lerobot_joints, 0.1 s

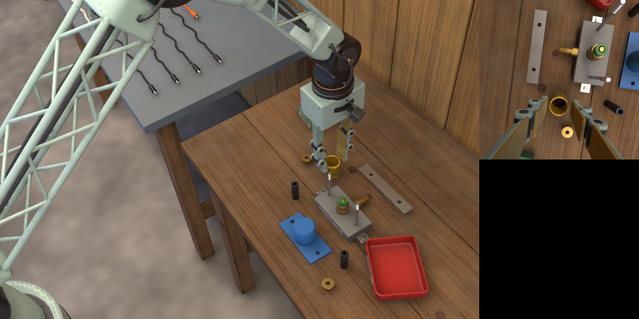R joints -5 47 97 0 37 -86, 849 70 63, 0 0 -100, -100 -1 0, 49. Torso joints 161. Camera 313 -652 1140, 24 60 -76, 86 -50 -12
{"j1.pos": -4.9, "j2.pos": 46.8, "j3.pos": 96.5, "j4.pos": 0.1, "j5.pos": 36.7, "j6.pos": -86.0, "grip.pos": 28, "t1.pos": 161.0}

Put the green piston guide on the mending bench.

{"j1.pos": -4.7, "j2.pos": 44.0, "j3.pos": 95.8, "j4.pos": 0.1, "j5.pos": 40.4, "j6.pos": -86.2, "grip.pos": 28, "t1.pos": 161.1}
